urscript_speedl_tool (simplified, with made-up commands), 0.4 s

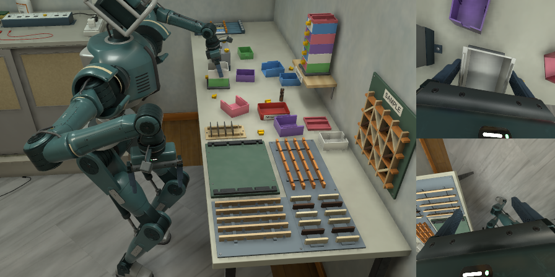R -144 714 775, 1 100 0, -98 1 -18, 110. L 52 876 1793, 26 96 0, 2 0 -100, 103. Base. Camera 960, -1 59 81, 100 1 0

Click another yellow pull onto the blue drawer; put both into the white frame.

right: speedl(in_tool([0.000, 0.000, 0.000, 0.00, 0.00, 0.00]), a=5)
right: rq_move(0)
left: speedl(in_tool([0.030, 0.002, -0.104, 0.00, -0.01, 0.03]), a=5)
left: rq_move(16)
set_base([0.000, 0.000, 0.000])
